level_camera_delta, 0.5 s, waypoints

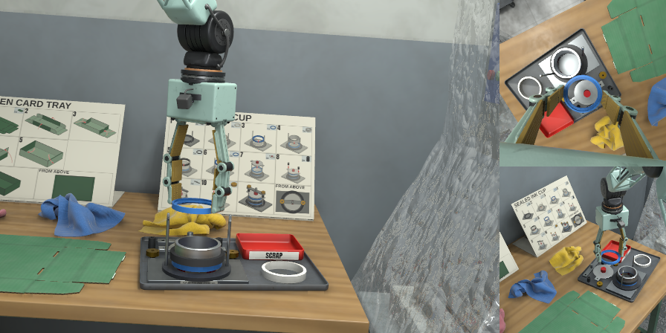R -90 315 1298, 0 100 -2, -86 1 51, 97. Camera 451, 1 18 98, 100 -7 0

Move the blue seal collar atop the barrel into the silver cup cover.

R496586529502500499490
